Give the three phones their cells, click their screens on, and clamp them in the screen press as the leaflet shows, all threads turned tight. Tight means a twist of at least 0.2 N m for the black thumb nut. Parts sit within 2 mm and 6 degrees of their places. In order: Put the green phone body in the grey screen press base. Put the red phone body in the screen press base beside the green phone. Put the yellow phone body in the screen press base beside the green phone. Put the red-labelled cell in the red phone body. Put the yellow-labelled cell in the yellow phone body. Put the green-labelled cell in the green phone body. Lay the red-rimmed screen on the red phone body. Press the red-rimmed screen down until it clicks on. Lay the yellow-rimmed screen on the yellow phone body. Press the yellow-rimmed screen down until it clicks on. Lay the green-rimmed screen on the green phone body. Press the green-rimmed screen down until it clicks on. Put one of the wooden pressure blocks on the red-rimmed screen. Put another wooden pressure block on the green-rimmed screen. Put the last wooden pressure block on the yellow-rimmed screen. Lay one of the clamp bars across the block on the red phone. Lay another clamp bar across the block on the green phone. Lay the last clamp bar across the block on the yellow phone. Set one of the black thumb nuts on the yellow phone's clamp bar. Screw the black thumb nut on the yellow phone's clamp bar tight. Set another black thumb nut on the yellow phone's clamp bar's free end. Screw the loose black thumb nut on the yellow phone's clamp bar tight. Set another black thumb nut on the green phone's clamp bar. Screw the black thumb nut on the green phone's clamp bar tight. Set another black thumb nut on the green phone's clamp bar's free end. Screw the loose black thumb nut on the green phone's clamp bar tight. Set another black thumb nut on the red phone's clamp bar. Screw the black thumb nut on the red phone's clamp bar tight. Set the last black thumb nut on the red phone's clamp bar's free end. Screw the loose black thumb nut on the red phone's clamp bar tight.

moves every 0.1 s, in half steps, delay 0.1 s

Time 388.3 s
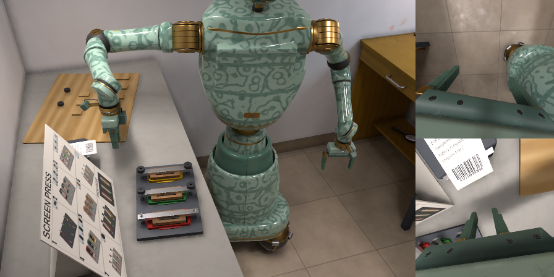C538 R424716527500600498494502600033e407658598 L646807592500600499400499498110e641698642

R432500616502476501500e544536615
R432500616502476501500e553538607
R430500617502476501500e558536591
R428498616504476502500e557530579
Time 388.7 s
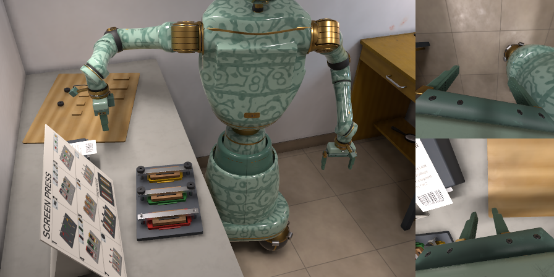C538 R410716551501600498477502597033e417667624 L646807592500600499400500498110e641698642

R426498615504476502500e554526564
R424500614502476501500e553526554
R424500614502476501500e543524537
R424500614502476501500e535526524
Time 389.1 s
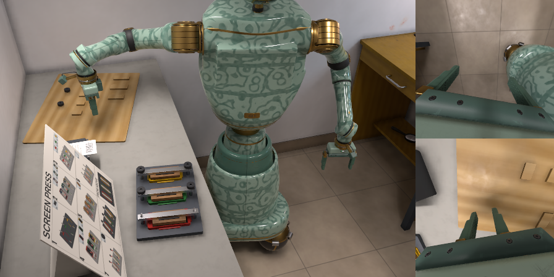C538 R395716575500600499460501592033e429674638 L646807592500600499400499498110e641698642

R423498613502476501500e525522513
R421498612502478501500e514520503
R421500612502480501500e503506499
R419502611501480503500
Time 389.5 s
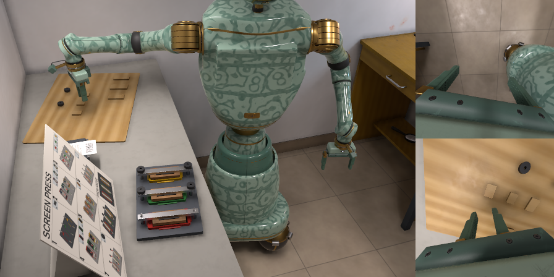C538 R377716601501600499444502583033e434679642 L646807592500600499400499498110e641699642

R418504613503480504500
R419512611503482504500
R424520606503484504500e461508451
R432534595502488501500e456500442
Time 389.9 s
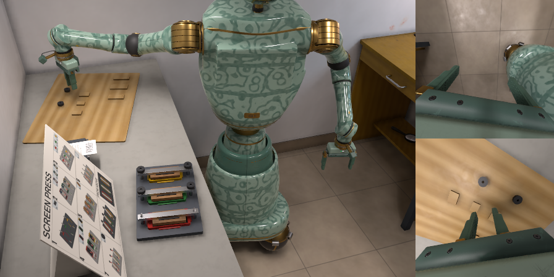C538 R360718625501600499433501574033e428680635 L646807592499600499400499498110e641699642

R444546577502490501500
R465546547504492502500
R485536524
R494520506503498504500
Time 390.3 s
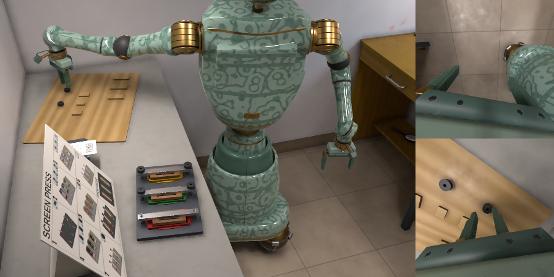C538 R351728638501600499428501569033e422677627 L646807592500600499400500498110e641699642

R497506501
hold
hold
hold
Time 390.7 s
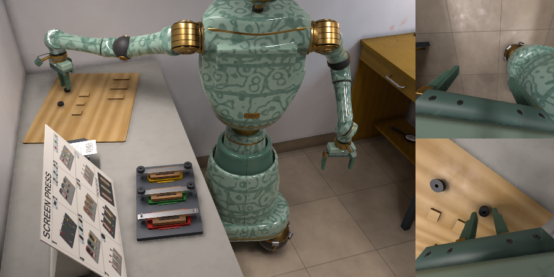C538 R351729638500600500428500569033e422678627 L646807592500600499400500498110e641699642

R500510500
R500522500
R500526500
R500520500
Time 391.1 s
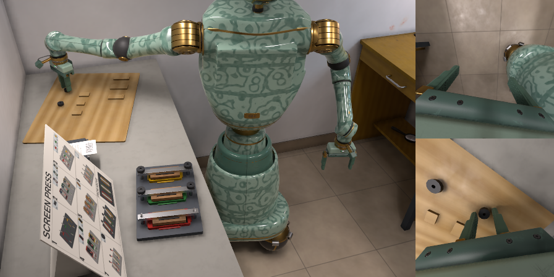C538 R351732638500600500428500569033e422678627 L646807592500600499400500498110e641699642

R501512498
R501504498499500502500
hold
hold
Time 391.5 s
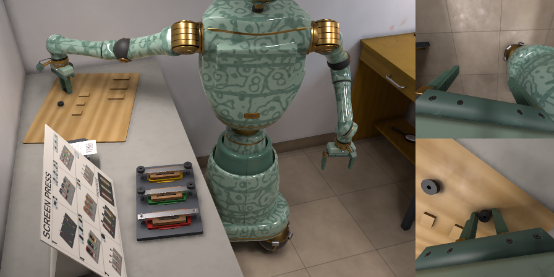C538 R351735638499600500428500569033e423680627 L646807592500600499400500498110e641699642

hold
R500498500500500500486
hold
hold
hold
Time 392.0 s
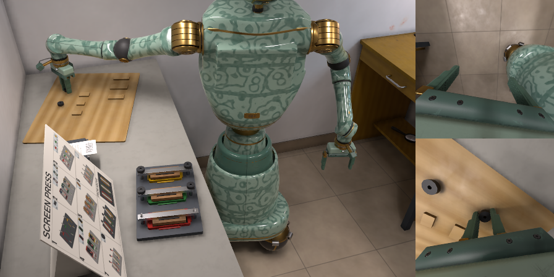C538 R351734638499600500428500569025e423680627 L646807592500600499400500498110e641699642

R500496500
R500490500500500500491
R500484500
R500484500
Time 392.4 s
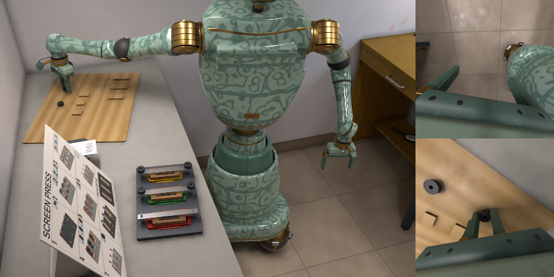C538 R351733638499600500428500569025e423679627 L646807592500600499400500498110e641699642

R500486500
hold
hold
hold
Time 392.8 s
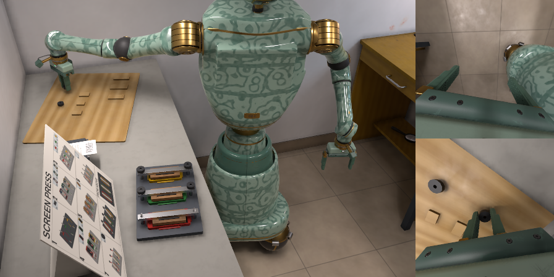C538 R351731638499600500428500569025e423679628 L646807592500600499400500498110e641699642

Re501492507
Re503472524
Re503460531
R502500501498500499500e499452527
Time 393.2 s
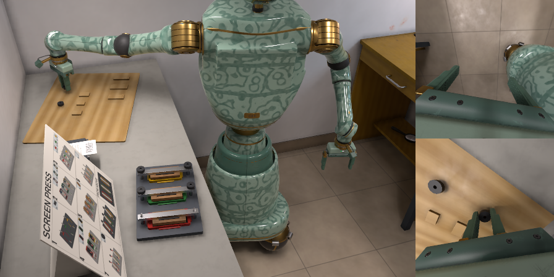C538 R351731638499600500428499569025e423676630 L646807592500600499400500498110e641699642

R501500498e497448521
Re497444519
R503500499e494446511 Le501500498
Re490432506
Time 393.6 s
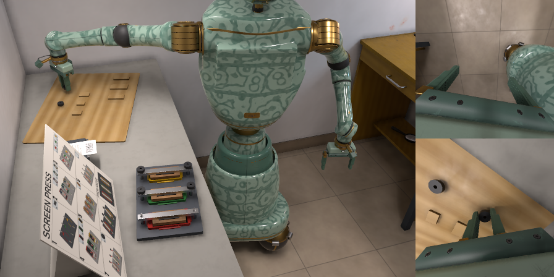C538 R350731638499600499428500569025e423667634 L646807592500600499400500498110e641699642

Re486438497
Re486450488
Re483452481
R503494499500498500500e487462486
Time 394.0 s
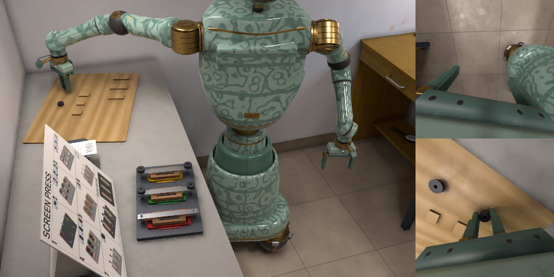C538 R351731638499600500428499569025e420655634 L646807592500600499400500498110e641698642

R506480494500494500500e496464498
R518468480498488499500
R538458455498478499500
R557456429500468500500
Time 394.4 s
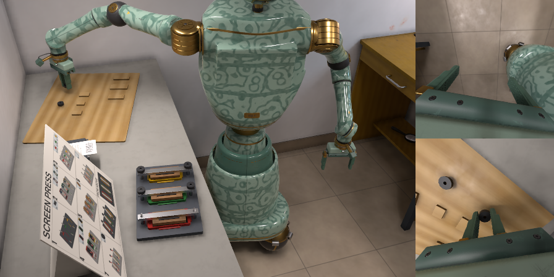C538 R353726635499600500423500564025e420645633 L646807592500600499400500498110e641698642

R569462410501460498500
R576470402499454497500
R578478399499448497500
R578482399498444499500
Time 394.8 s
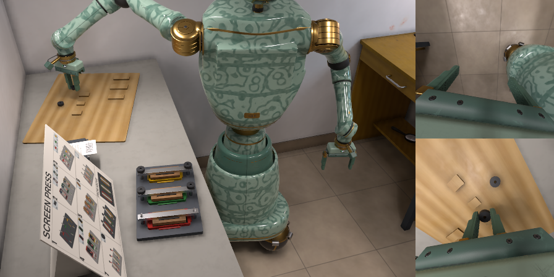C538 R370719614499600500406499534025e428626638 L646807592500600499400500498110e641699642

R578486399498440499500
R577488401498438499500
R576490402499436497500
R576492402499434497500
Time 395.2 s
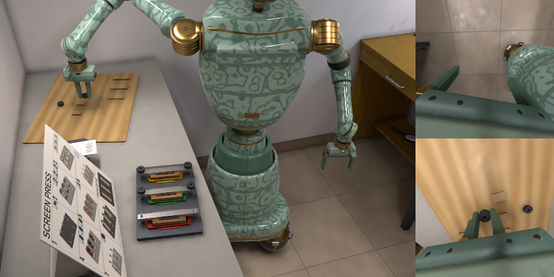C538 R384716596500600500400500496025e429622637 L646807592500600499400500498110e641699642

R574494402498432499500e483506481
R573496403498432499500e477512476
R572496405498430499500e470514468
R571496407500430500500e464518458
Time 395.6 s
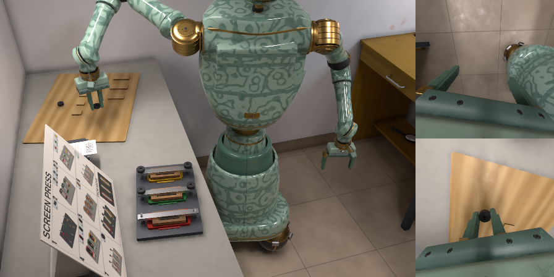C538 R402715573501600500418500443025e424622630 L646807592500600499400500498110e641699642

R573498408500430500500e460522448
R573498408498428499500e457528440
R571498407498428499500e456536430
R570500409500428500500e456542421
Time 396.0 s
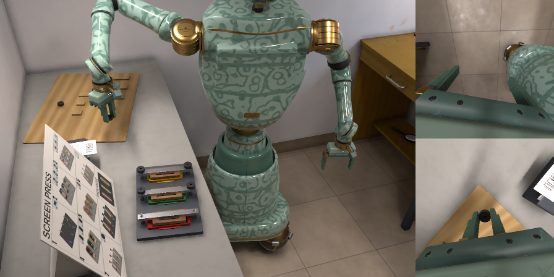C538 R418715553500600500458500409025e415628618 L646807592500600499400500498110e641698642

R573500408500428500500e459550412
R573500408498430499500e467558402
R571500407499430497500e472564401
R571500407500430500500
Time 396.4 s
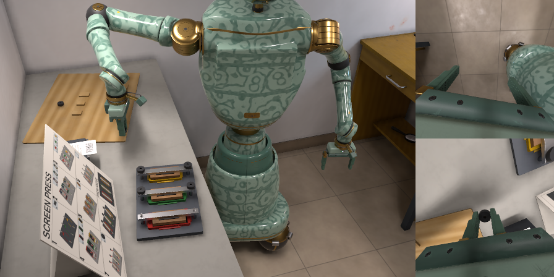C538 R433715533500600501510501401025e408640597 L646807592500600499400499498110e641699642

R572500405500430500500
R572502405498432499500
R572502405498432499500
R574500406498434499500
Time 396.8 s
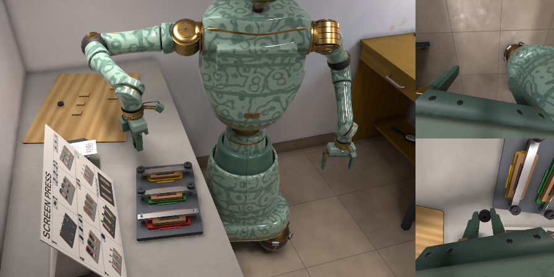C538 R449715513500600501558501419025e409657572 L646807592500600499400500498110e641699642

R575500404498436499500e544550385
R576502402497438501500e557542387
R575502400497440501500
R577502401498442499500
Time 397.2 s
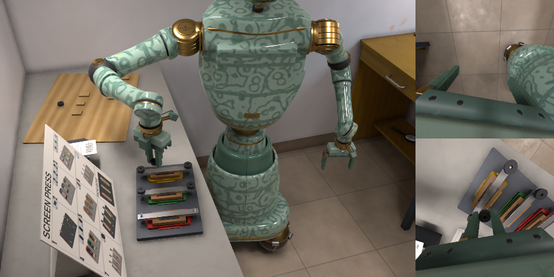C538 R463715495499600501586501449025e417665554 L646807592500600499400500498110e641699642

R577504401498444499500
R575506400497448501500
R576506398497454501500
R572506405497460501500
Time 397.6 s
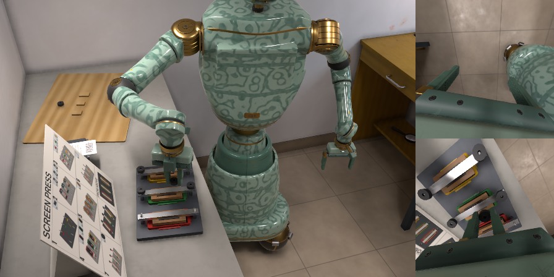C538 R480716473499600501599501487025e435671533 L646807592500600499400500498110e641698642

R563508418496468500500
R545512438496478498500
R525516463498488499500
R509514484497496501500
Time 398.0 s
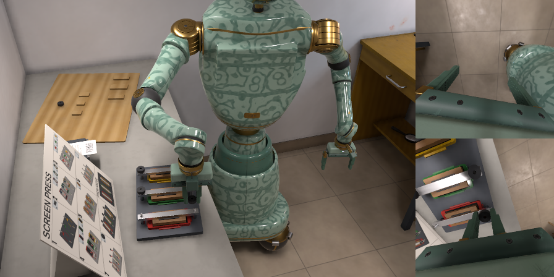C538 R492718458499600501600501508025e456673521 L646807592500600499400499498110e641698642

R498508495
R498502499
hold
hold
hold
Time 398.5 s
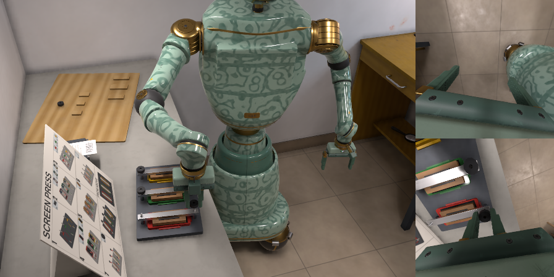C538 R493720457499600500600501509025e458673520 L646807592500600499400499498110e641698642

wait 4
R500504500
R502510501501494498500
R502510501501472498500
R500508500500448500500
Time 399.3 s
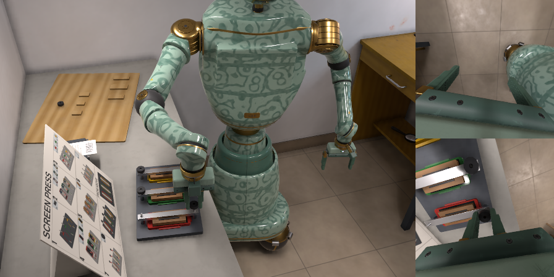C538 R493721457499600500599501513025e459674520 L646807592500600499400499498110e641698642

R500506500500436500500
R500504500500436500500
R500502500500436500500
R500500500500438500500
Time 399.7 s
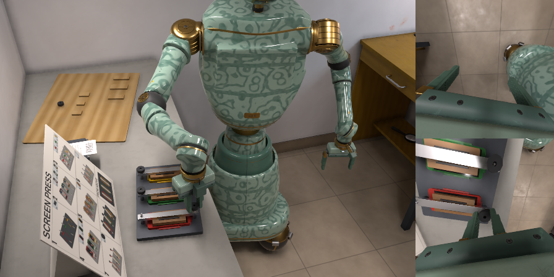C538 R493723457499600500580501560025e460676520 L646807592500600499400499498110e641698642

R500500500500460500500
hold
hold
R499498502
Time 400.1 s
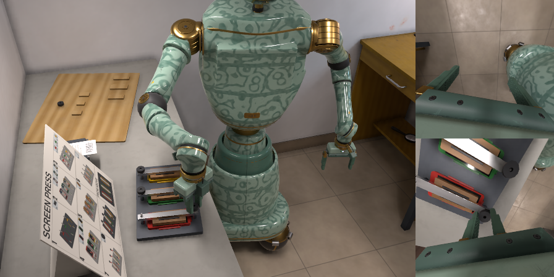C538 R493723457499600500568501573025e460677520 L646807592500600499400499498110e641698642

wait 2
R500504500500516500500
R500508500500536500500
R500506500498566499500
R500502500498594499500
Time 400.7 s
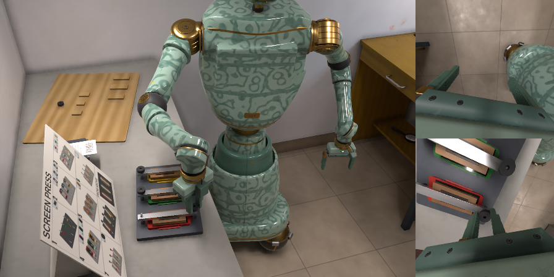C538 R493723457499600500576501565025e460677521 L646807592500600499400499498110e641698642

R500502500500610500500
R500502500500612500500
R500502500499612502500
R499502502499612502500
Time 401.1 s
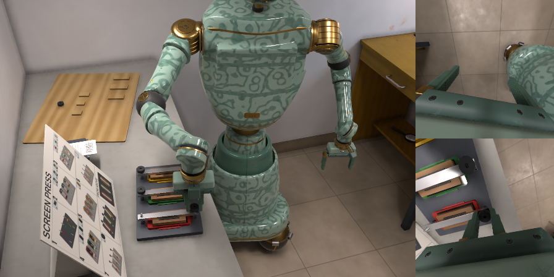C538 R493723457499600500599501486025e459675520 L646807592499600499400499498110e641698642

R497502501499614502500
R497502501499614502500
R497502501499614502500
R497502501500612500500
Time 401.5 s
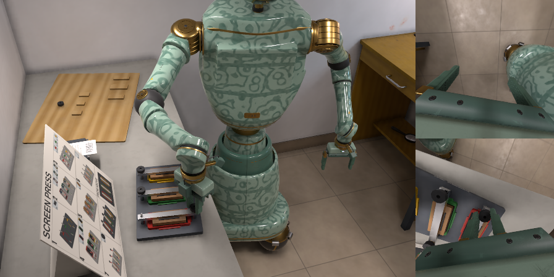C538 R493723457500600500557500418025e458673520 L646807592499600499400499498110e641698642

R497502501500612500500
R497502501499612502500
R499502502499612502500
R498502504500614500500
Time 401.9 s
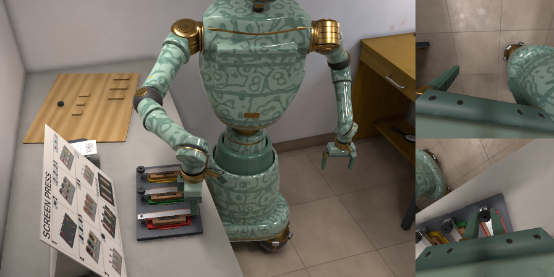C538 R493723456500600499479499402025e457671520 L646807592499600499400499498110e641698642

R498502504500612500500
R498502504500612500500
R498502504500612500500
R498502504502612501500
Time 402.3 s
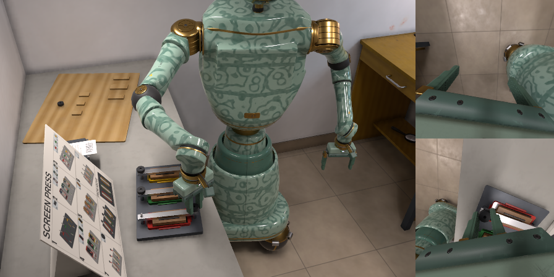C538 R493723456500600499420499440025e456669519 L646807592499600499400499498110e641698642

R498502504502612501500
R498502504500612500500
R500502504500612500500
R500502504502612501500
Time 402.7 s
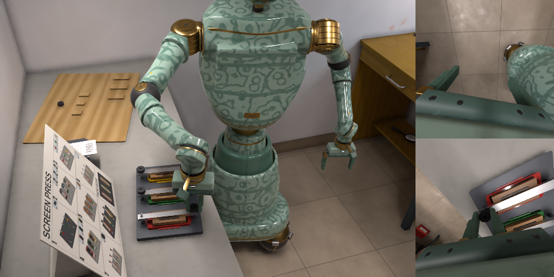C538 R493723456500600499404500528025e456666519 L646807592499600499400499498110e641698642

R500502504502614501500
R500502504500612500500
R500502504500612500500
R500502504502602501510
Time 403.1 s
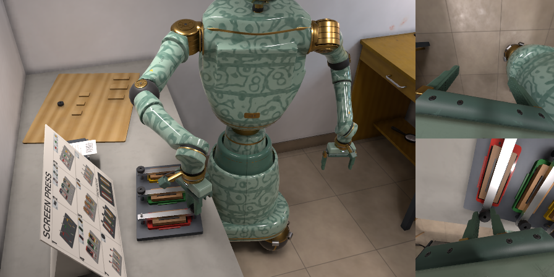C538 R493723456499600499455501589025e455663518 L646807592500600499400499498110e641698642

R501500503502552501508
R502496501500490500500
R502496501500438500500
R500498500500406500500
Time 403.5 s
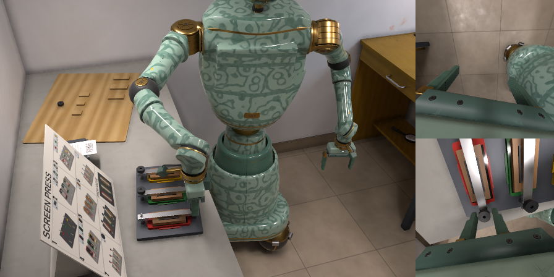C538 R493723457499600500476500597033e456663518 L646807592500600499400499498110e641698642

R500498500500390500500
R499500502500388500500
R499500502500390500500
R500498500500390500500
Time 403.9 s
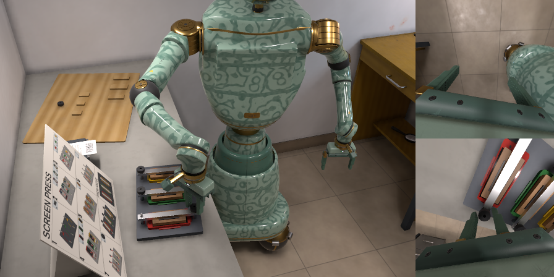C538 R493723457499600499414499551033e456666519 L646807592500600499400499498110e641698642

R500500500501390498500
R500500500500388500500
R500500500500388500500
R500498500500390500500e503504499
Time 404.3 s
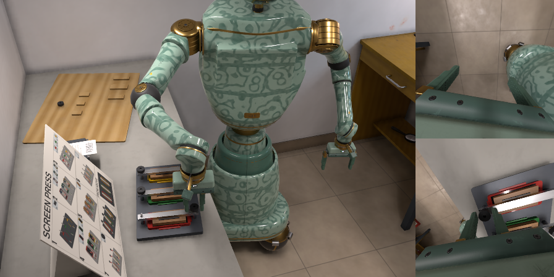C538 R493723457500600499402499482033e456668519 L646807592500600499400499498110e641698642

R500498500500390500500
R499500502500390500500
R499500502500390500500
R500500500500388500500
